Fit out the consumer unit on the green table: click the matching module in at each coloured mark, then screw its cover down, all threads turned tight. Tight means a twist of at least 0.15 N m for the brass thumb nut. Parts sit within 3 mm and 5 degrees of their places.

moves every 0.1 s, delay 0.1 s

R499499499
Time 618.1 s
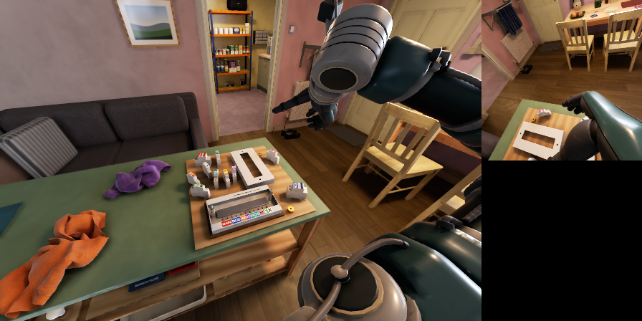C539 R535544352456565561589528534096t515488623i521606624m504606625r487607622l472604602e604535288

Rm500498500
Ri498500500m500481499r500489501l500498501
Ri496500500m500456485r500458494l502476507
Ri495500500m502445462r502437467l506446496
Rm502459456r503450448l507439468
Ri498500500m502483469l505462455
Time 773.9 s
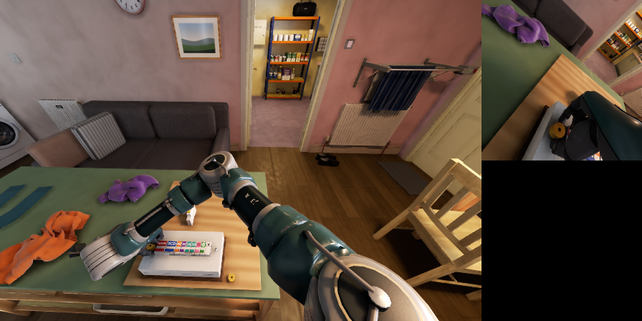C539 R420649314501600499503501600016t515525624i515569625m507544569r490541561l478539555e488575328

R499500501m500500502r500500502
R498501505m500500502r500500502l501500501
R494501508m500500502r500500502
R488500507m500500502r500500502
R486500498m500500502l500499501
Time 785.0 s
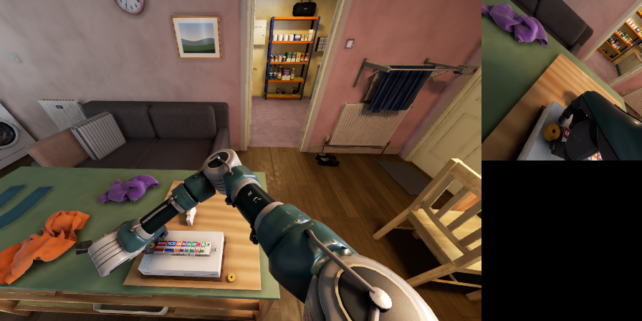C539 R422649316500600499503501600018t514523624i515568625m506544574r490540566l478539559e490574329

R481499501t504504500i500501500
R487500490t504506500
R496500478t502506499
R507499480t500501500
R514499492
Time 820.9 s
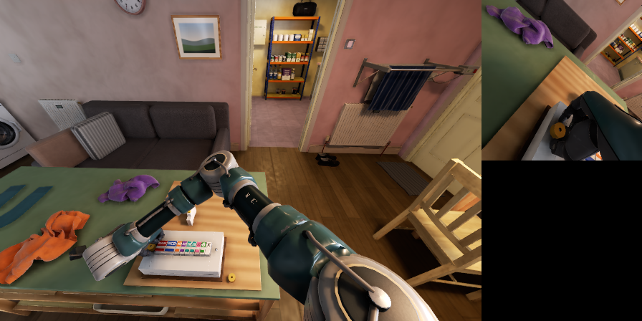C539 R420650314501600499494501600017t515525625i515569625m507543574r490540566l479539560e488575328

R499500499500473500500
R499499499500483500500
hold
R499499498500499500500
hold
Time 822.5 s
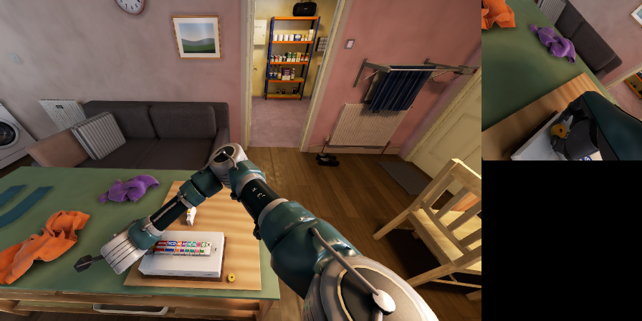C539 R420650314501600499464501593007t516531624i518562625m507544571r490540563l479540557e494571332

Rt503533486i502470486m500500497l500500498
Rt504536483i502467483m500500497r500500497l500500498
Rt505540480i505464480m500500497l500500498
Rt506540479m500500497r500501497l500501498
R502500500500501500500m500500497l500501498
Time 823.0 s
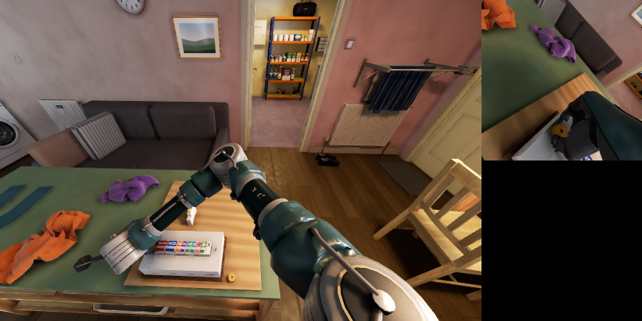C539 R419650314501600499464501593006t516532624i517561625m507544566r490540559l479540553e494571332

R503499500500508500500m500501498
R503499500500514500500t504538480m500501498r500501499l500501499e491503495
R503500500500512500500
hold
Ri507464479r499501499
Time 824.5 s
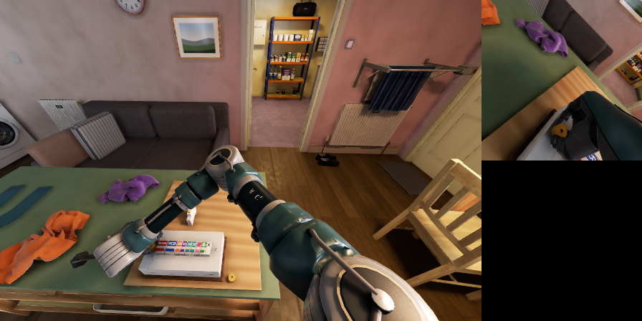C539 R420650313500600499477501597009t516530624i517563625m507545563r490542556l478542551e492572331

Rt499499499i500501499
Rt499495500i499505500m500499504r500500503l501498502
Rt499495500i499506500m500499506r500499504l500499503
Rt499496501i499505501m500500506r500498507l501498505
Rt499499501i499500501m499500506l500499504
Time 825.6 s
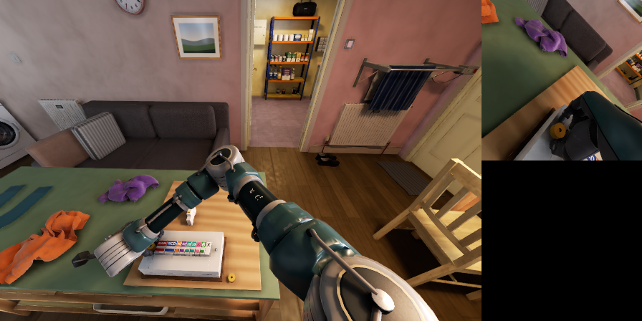C539 R420650314500600499478501597017t515525624i515569626m506543574r490540565l478540558e492572331

R500500499500488500500
R500499499501486500500
hold
R500499498500498500500
hold
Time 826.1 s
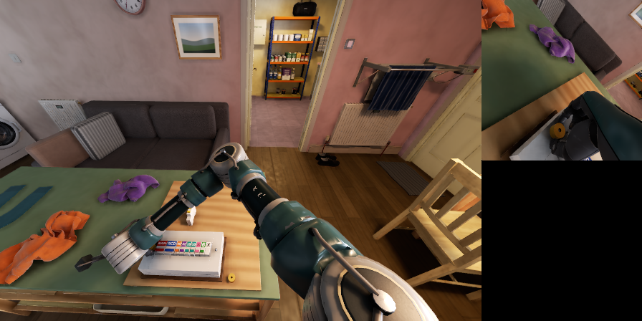C539 R420650314500600499464501593017t515525624i515569626m506543574r490540566l479540559e494571332

hold
R500500499t500505500i500494500
hold
Rt500505500i500494500
Rt500501500i500498500
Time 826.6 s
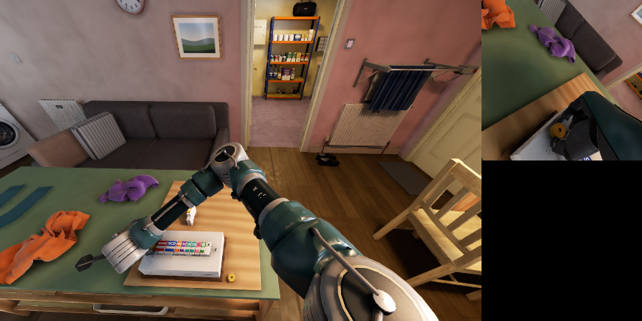C539 R420650314500600499464501593012t515528625i515565626m506543574r490540566l479540559e495571332

Rt501511497i501488496m500500499r500500499l500500499
Rt502522492i503477491m500500497r500500497l500500497
Rt503529488i505471487
Rm500500497r500500497
Rt503529489i505472488m500500497r500500497l501501498
Rm500500497l501501498
R500499499500502500500t503524491i503475490m500500497r500500497l501501498
R500499499500510500500t502516495i501483494m500500497l500500498
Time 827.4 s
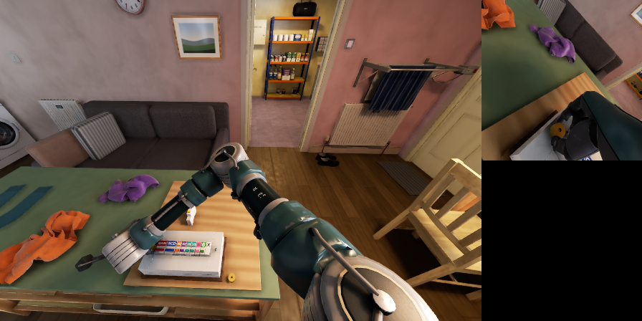C539 R420650314500600499464501593008t515530624i517563625m506543569r490540561l479540555e495571332

R500499499500517500500i500484494m500500497r500501497l500500498e488505493
R500500498500514500500m500500497l500500498
Rt504517495r500501498l500501498
Rm500501498r500501498
hold
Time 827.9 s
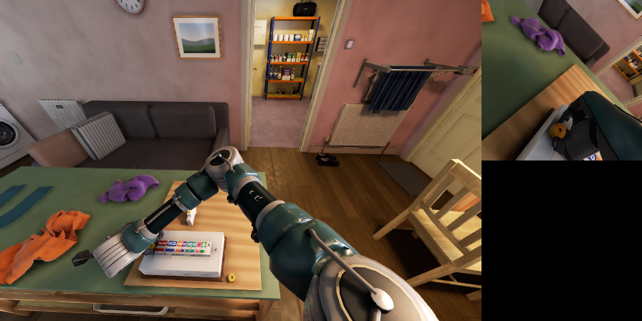C539 R420650314500600499481501598009t513529624i515563625m506543564r490541558l478541552e492573331

R500499498500501499500t504521493i503480493m500501499r500501499
R500499498500508499500t505525491i504476491r500501499
R499499498500514500500t505528489i505473489
R499499498501511500500t505530488i505471487
R500499498t507533486i506469485
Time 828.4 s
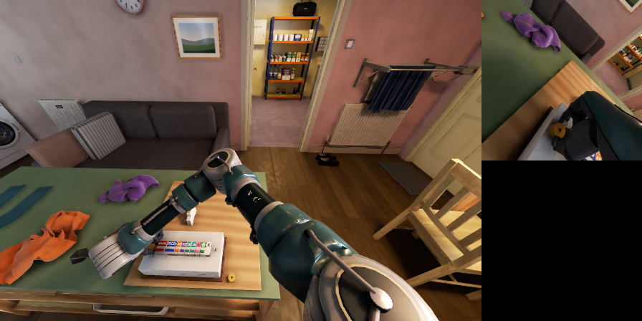C539 R420650314501600499491501600009t513530624i515562625m506545563r490543556l478542551e490574329

R500499498500501500500t508534485i506467484
Ri505467483
R500499499500501500500t508536483i506465482
R500499499500507500500t509537482i507464481
R500499498500512500500
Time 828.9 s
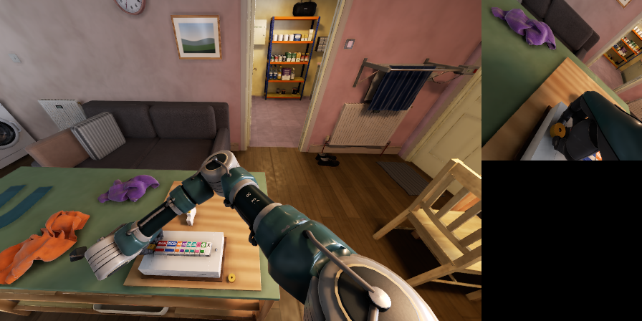C539 R420650314501600499495501600008t513531624i516562625m506545563r490543556l478542551e489575329

R500499498500510500500
hold
Rt512537482
hold
R500499498500501500500
R500499498500507500500e495500497
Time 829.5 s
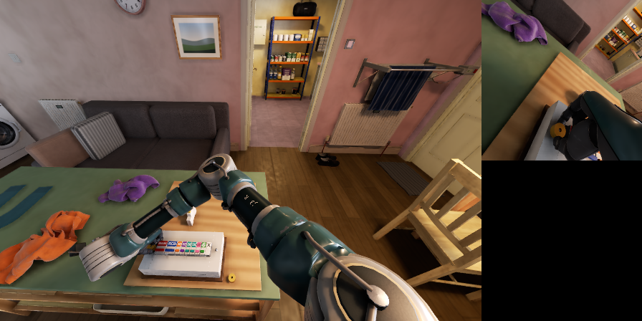C539 R420650314501600499507501600007t511531623i516562625m506545563r490543556l478542551e487577327

R499499498500512500500
R499499498500510500500
R500499498500505500500t514537482
R500499498
Rt516537481
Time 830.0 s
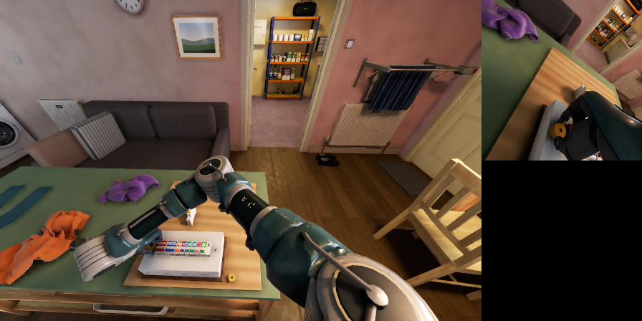C539 R420650314500600499519501598007t510531623i516562625m506545563r490543556l478542551e485577326

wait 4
Rt509520494i502481493
Rt499500500i500499500
Rt500499500i500501500
Rt500499500i500501500
Rt501498500i500501500
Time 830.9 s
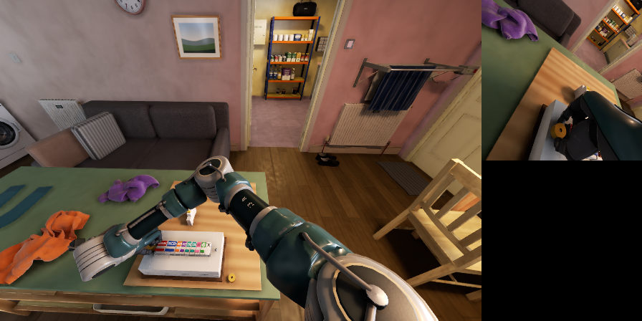C539 R420650314500600499519501598010t510530624i516565626m506545563r490543556l478542551e485577326

Rt501498500i500501500
Rt503495500i500504499m500499504r500500503l500499501
Rt503496500i499505499m500498507r500499504l501498505
Rt503497501i499504500m500498507r500498507l500499504
Rt502499501i499500501m500500506l500499503
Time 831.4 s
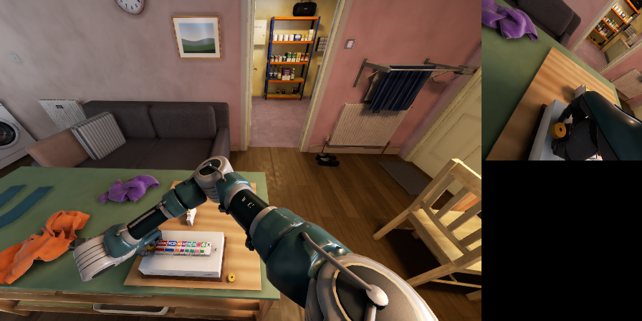C539 R420650314501600499519501598017t513525624i515570625m506543569r490541560l479540555e485577326

Ri500499500m500501504r499501503l500500502
Rt501501500i500498500m500500502r500500502
Rm500501502r500500502l500500502
hold
Rr500500501l500500502
Rr500499501
Rl501500501
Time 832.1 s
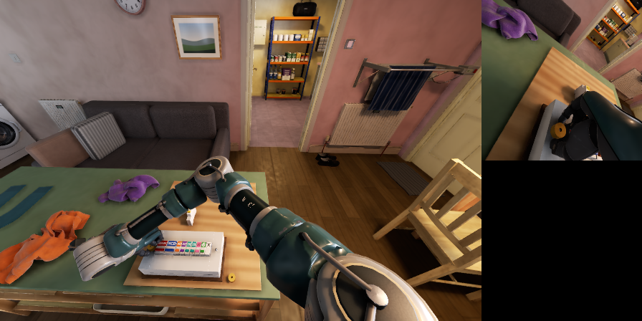C539 R420650314501600499519501598016t514525624i515569626m506544574r490541565l478540558e485577326

R500500499500492500500
R500500499500477500500l501499501
R501499500500465500500e520486515
R501499499500460500500
R501499499500468500500
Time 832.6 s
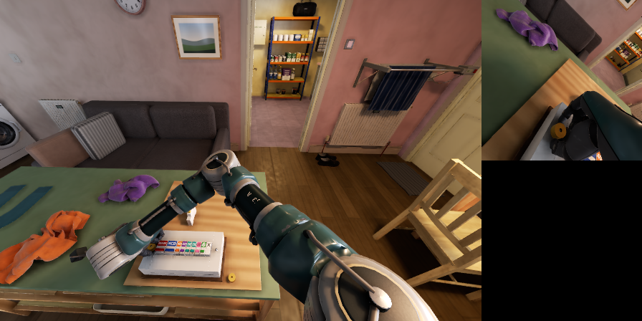C539 R420650314501600499485501599016t514525624i515569626m506544574r490540566l479539560e489574329

R501500498500484500500e509491506
hold
hold
hold
R500499499500500500500t501505500i500494500
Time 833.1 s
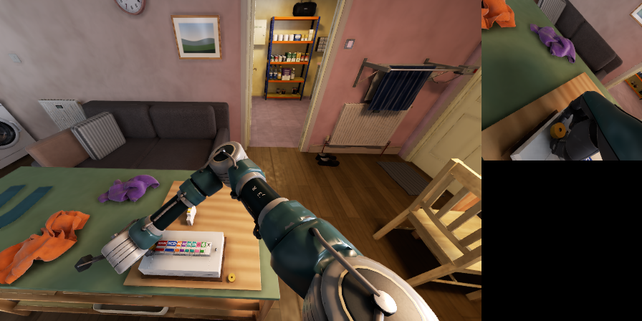C539 R420650314501600499464501593016t514525624i515569626m506544574r490540566l479539560e494570332

hold
Ri500494500
Rt500505499i500493498
Rt502518494i503481493m500500498r500501498l500501498
Rt503530488i505470486m500500497r500500497l500500497
Rt504534485i507467484m500500497r500500497l501500497
Ri505467484m500500497r500500497l501500497
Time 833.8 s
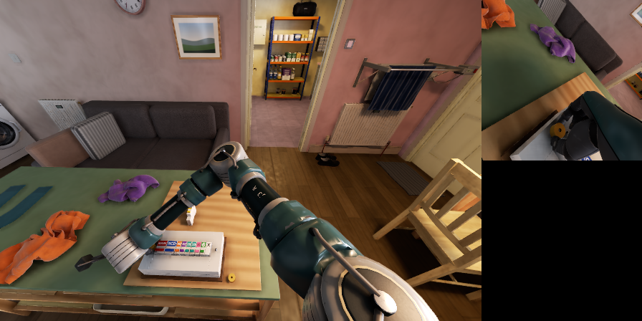C539 R420650314501600499464501593009t515530624i516563625m507544572r490540564l479539558e494570332

Rt503526490i503474489m500500497r500500497
Rm500500497r500500497l500500498
Rt503523492i504476491m500500497r500500497l500500498
Rt504527490i505473489m500500497l500500498
Rt505530487i506470486m500500497r500501497l500501498
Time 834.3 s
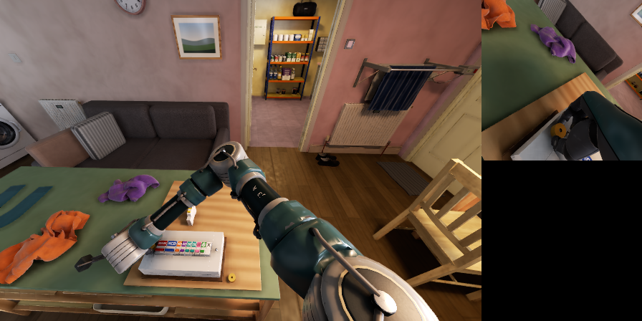C539 R420650314501600499464501593009t514530624i515563625m507544568r490540560l479539554e494570332

Rt505533486i507467484m500500497l500501498
Rm500500497
Rm500501498r499501499l500501499
hold
R501500499500506500500
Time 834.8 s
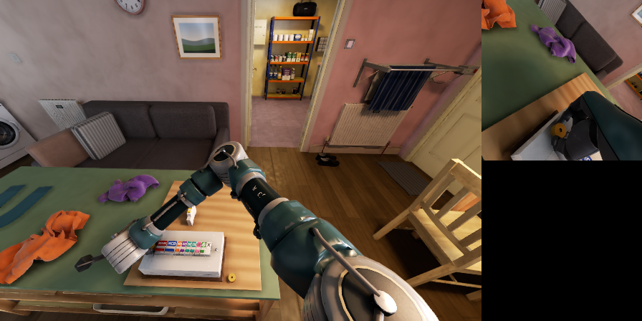C539 R420650314501600499464501593009t515530624i515563625m507544563r490541557l479541552e494570332

R501500499500516500500r500502499l500501499
R502500499500519500500
R502499498501512500500
R501499498t505530487i506470486
Ri506470487
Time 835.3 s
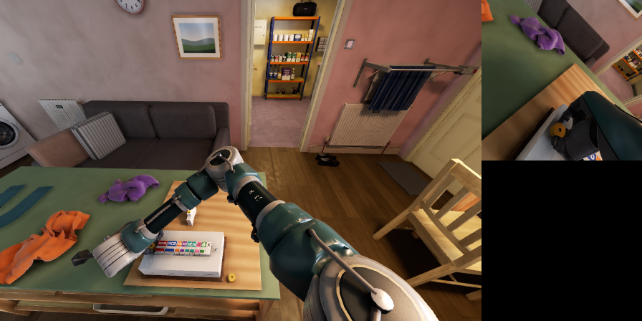C539 R420650314500600499482501598009t514531624i515563625m507545563r490543556l478542550e492573330

Rt505533485i506468484
R500500499500505500500
R500500499500515500500t505532486
R499499498500517500500
hold
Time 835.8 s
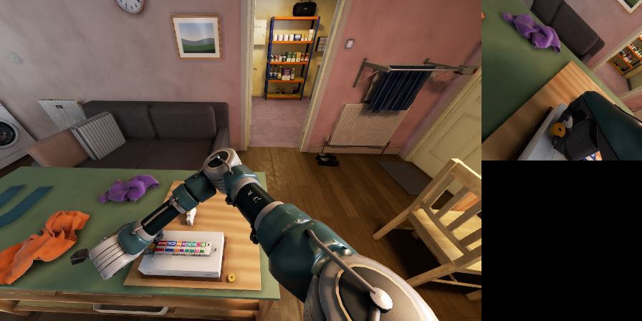C539 R420650314500600499491501600008t514531624i517563625m507545563r490543556l478542550e489574329

hold
R500499498500500500500t509532486
hold
R500499498500505500500
R500499498500512500500e491502494
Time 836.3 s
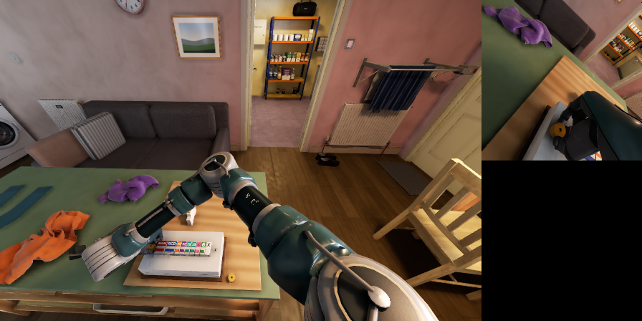C539 R420650314501600499500501600008t512531624i517563625m507545563r490543556l478542550e488575328

R500499498500513500500t511532486
R500499498500508500500
hold
hold
R500499498500506500500t513532485i504469485
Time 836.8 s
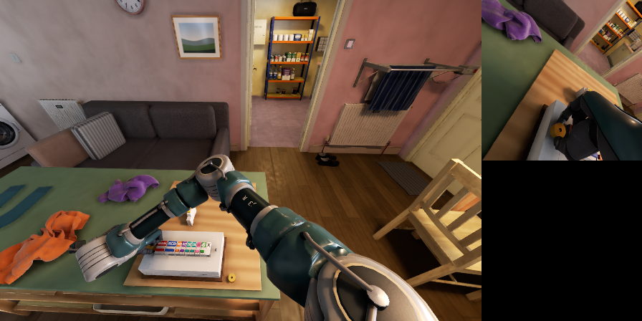C539 R420650314500600499514501599007t510531623i517562625m507545563r490543556l478542550e486576326

R499499498500510500500
R499499498500509500500
Rt515532485
hold
hold
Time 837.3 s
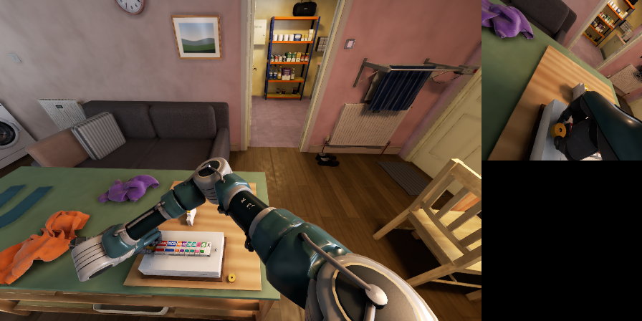C539 R420650314500600499524501597007t510532623i517562625m507545563r490543556l478542550e484578325

R500499498500506500500
R500499498500511500500
R500499498500510500500t517532485
hold
hold
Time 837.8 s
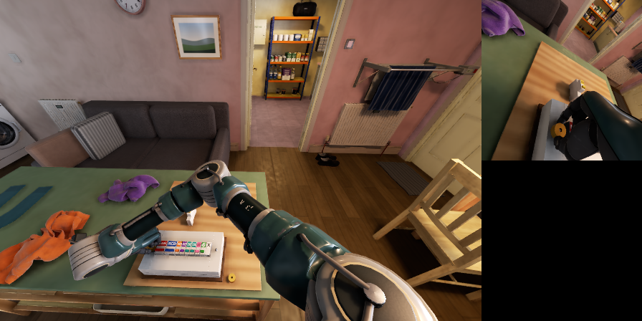C539 R420650314500600499534501594007t510532623i517562625m507545563r490543556l478542550e483579324

hold
hold
Rt518533484
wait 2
Rt510518494i501484494
Rt499500500i500499500
Rt499499500i500501500
R500500498t500498500i500501500
Rt501498500i500501500
R500500499t501497500i500501500
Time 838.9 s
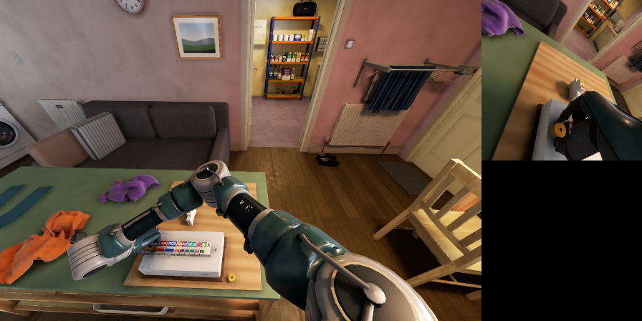C539 R420650314500600499534501594011t510530623i517566626m507545563r490543556l478542550e483580324

Rt500497500i500503500
Rt500497500
Rm500500501
Rt502498501i499500500m500499505r500499502l500499501
Rt504499501m500498507r500498506l501498505
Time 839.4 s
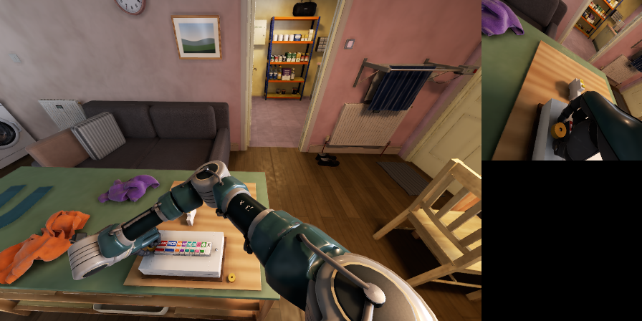C539 R420650314500600499534501594016t511526623i517569626m507545563r490543556l478542550e483580324

Ri499500500m500498508r500498504l501497505
Ri499500500m499500506r500497504l501499506
Rt501500500r500499505l500499504
Rl500500503
Rm500500501r500501503l500500502
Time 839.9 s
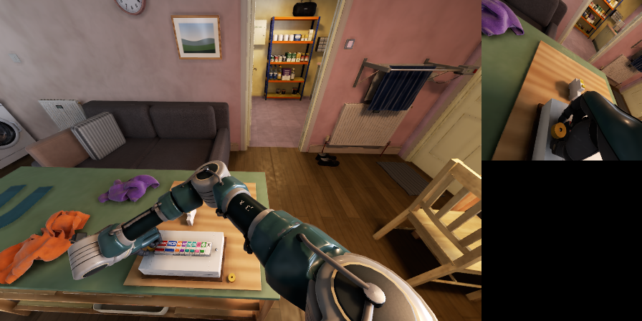C539 R420650314500600499534501594016t514525624i515569626m506544573r490540564l479539558e483580324

Rm500500501
R501494498t501495500i500505500r500500501
R503483497i500506500
R508477496500492500500e508483510
R513479495500479500500t500498500
R517484495500468499500
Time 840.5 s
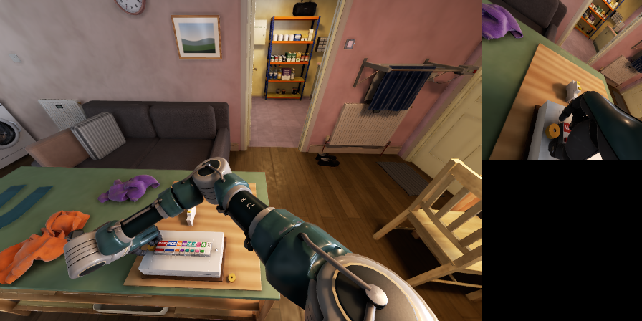C539 R421645313500600499531501595023t515520624i516574626m506544574r490540566l478539559e485576326

R520489494500464499500
R521492493500464500500e536481520
R522496492500464500500e538483518
R522497492500464500500e540483516
R523498493500464500500
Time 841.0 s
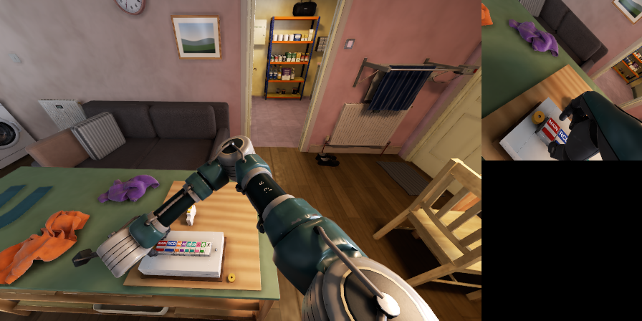C539 R431639310500600499472501596024t515520624i516575626m506544574r490540566l478539559e500566335

R523499493499464500500
R523500493499464500500
R523500493500464500500e548487507
R523500493500464500500
R522500493500464500500
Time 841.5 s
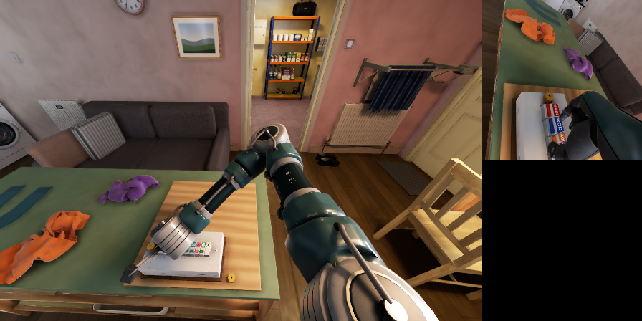C539 R442639307500600499420501560025t515520624i516575626m506544574r490540566l478539559e523560341

R522500493500464500500
R523500493500464499500e537488496
R523500493499464499500e535491495
R522500493499465500500e529489495
R520499493500467501500e512477495
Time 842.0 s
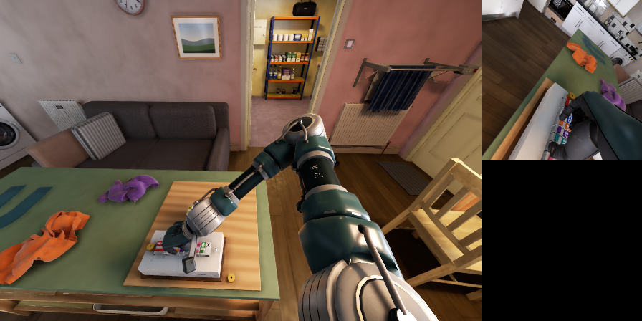C539 R454639304501600499400501501025t515520624i516575626m506544574r490540566l478539559e543554340

R518499494500470500500e495464496
R515499496501474500500e490468496
R512500497501478500500e501489498
R513501495500479500500e515514499
R516501493500475499500e523533499
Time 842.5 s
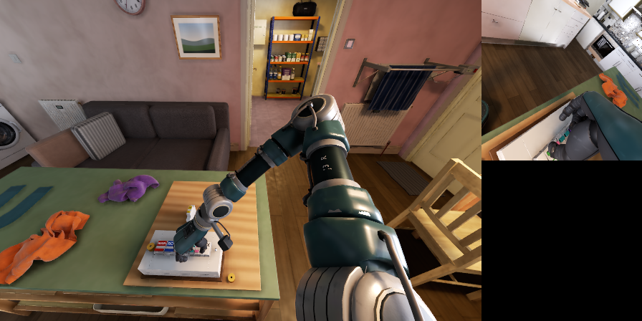C539 R463639302500600500412500453025t515520624i516575626m506544574r490540566l478539559e546543338

R520500492500469499500e524540498
R522500492500465500500e519533498
R523499492499463500500e505519499
R522500492500463500500e495509501
R522501492500463500500e492504502
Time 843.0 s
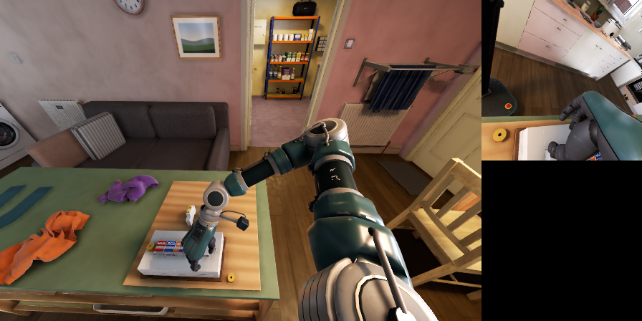C539 R472638299500600499448499415025t515520624i516575626m506544574r490540566l478539559e554556337

R522502493500464500500e489501503
R522504493500464499500
R521504493501464499500
R521508493501463499500
R519514494500467500500e483505504
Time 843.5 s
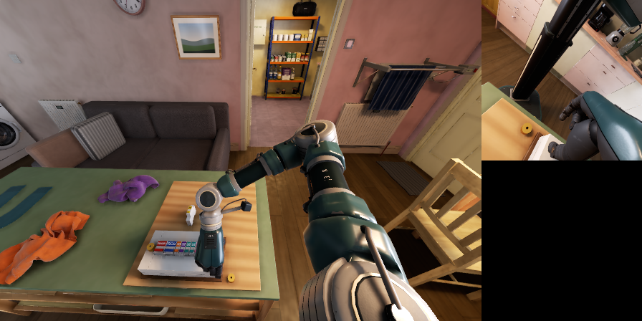C539 R484640296500600499509499400025t515520624i516575626m506544574r490540566l478539559e548558339

R517523494500473500500e483506503
R512531496500482500500
R506536497
R502535499
R501529499501500500500
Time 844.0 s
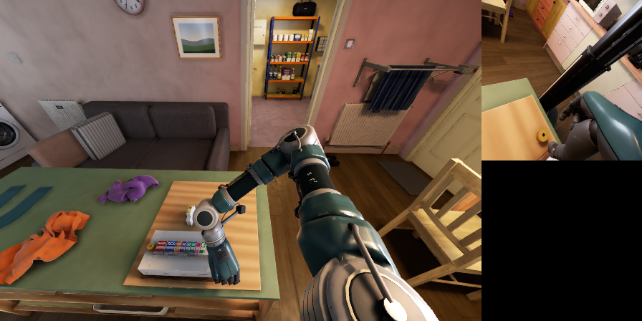C539 R491652295500600499548499412025t515520624i516575626m506544574r490540566l478539559e540563340

R500518499
hold
hold
hold
R500500499t500501500i500499500
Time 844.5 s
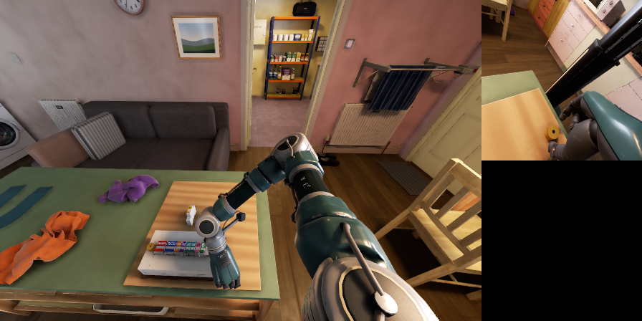C539 R491661295500600499548499412025t515520624i516575626m506544574r490540566l478539559e538568340

R500505499500500499500t500506500i500495500
R500510499e494504500
R500512499500500499500t500505500i500494500e493504500
R500511499t500504500i500494500
Rt499504500i499494500
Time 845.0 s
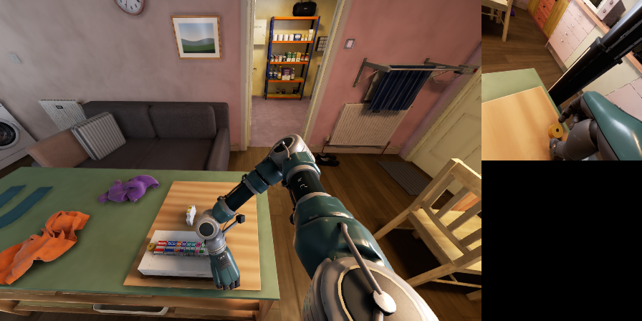C539 R491665295501600499548499412016t515526624i516569626m506544574r490540566l478539559e536569340

R500503498t500504500i500494500
Rt500505500i500494500
R500500499t500502499i500496499
Rt500509498i501490497m500500499r500500498l500500499
Rt501515495i502484494m500500497r500500497l501500497
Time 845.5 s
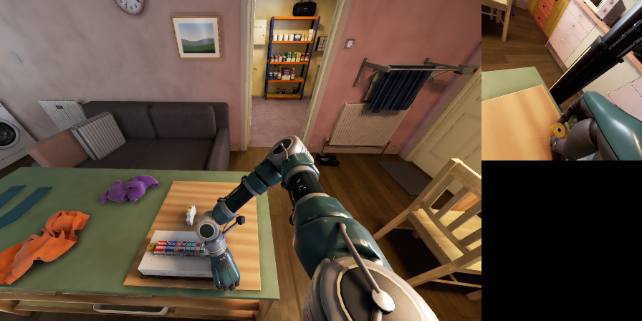C539 R491666295501600499548499412010t515528625i515563626m506544574r490540566l478539559e535570340

R500498499t502518494i503483494
R500489498t502519494i503483494m500500497r500500497l501501497
R499477498m500500497r500500497
R499466498m500500497l500500498
R499458499t503518495m500500497r500500497l500500498e513476501
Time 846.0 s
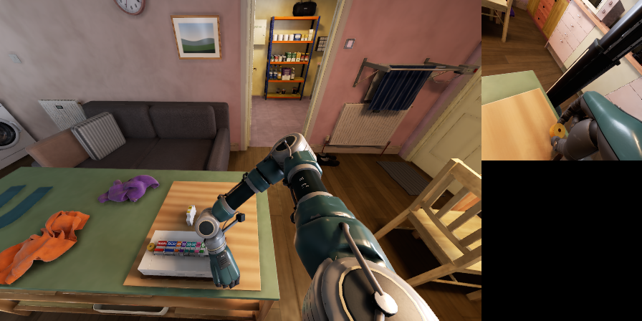C539 R491660294501600499548499412009t514530624i516562625m506544569r490540561l479540555e537568340

R496452502
R491452508500501500500m500500497r500501497l500501498
R482464519
R475480529m500500497l500501498e488491501
R472495532m500501497r499501499e480497502
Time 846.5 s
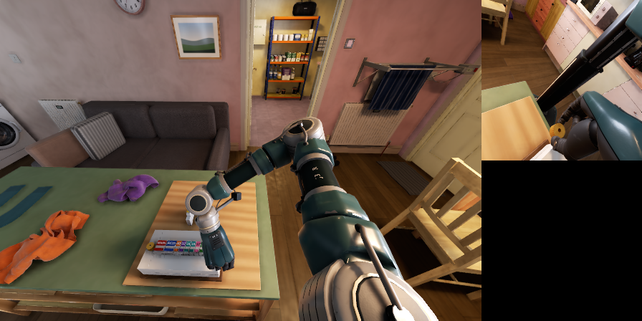C539 R486638300500600499547499412009t515530624i516562625m506544565r490541558l479541553e541557340

R476503528e482500502
R484511519
R491512511r500501499l500501499
R496510503
hold
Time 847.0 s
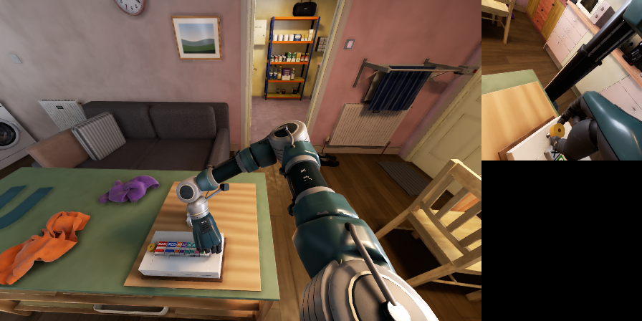C539 R478644311501600499547498412009t515530624i516562625m506545563r490542556l478542551e533559341

hold
R500500499
hold
R500502499500500501500
R501504498
R501505498
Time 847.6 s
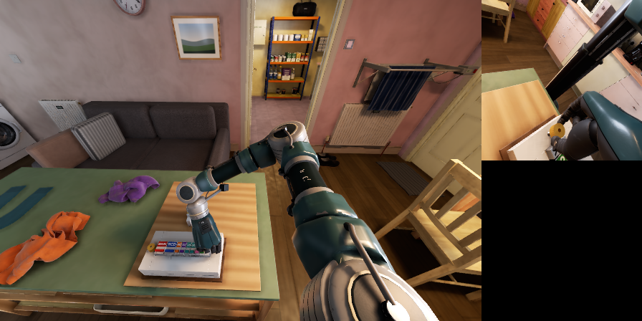C539 R477644311500600499547499412009t515530624i516562625m506545563r490542556l478542551e533560341

R501506499
R500506499501501500500
R500506498501502500500
R500503498500502500500
hold
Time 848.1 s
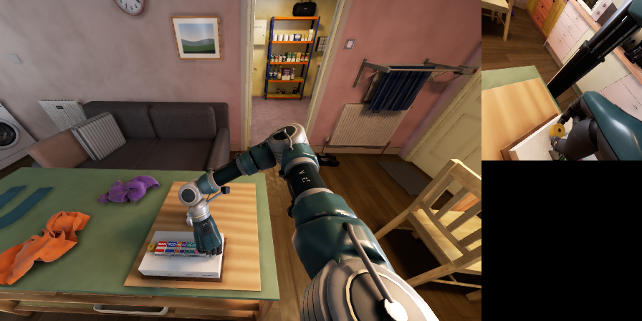C539 R478647311500600499546500411009t515530624i516562625m506545563r490542556l478542551e533562341

hold
hold
R500503499500505500500t504518494r500501500
R500505499500511500500
R500505499500519500500
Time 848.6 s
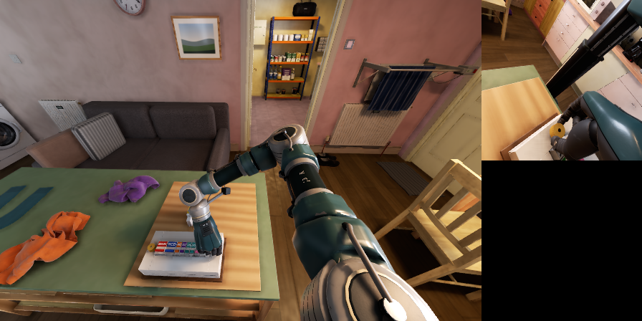C539 R478648311500600499543499410009t515530624i516562625m506545563r490542556l478542551e534562341

R500502499500525500500e522501498
R501501499500529500500
R500501499500528500500
R500501499500519500500
hold
